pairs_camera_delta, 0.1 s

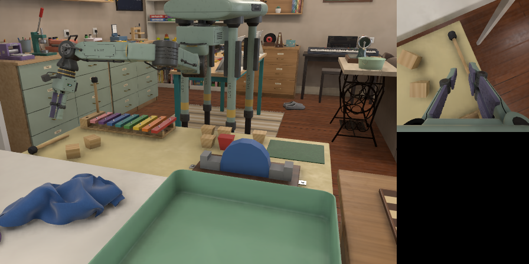R -539 -68 1250, -24 97 8, -73 -23 64, 26. Base. Camera 471, 0 -94 -34

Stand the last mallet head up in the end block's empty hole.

position x=-12 y=+9 z=-17 rotation rx=+4.3 ry=-5.7 rz=-6.0 grip=+3 | base forward=+0 left=+0 turn_left=+0.0
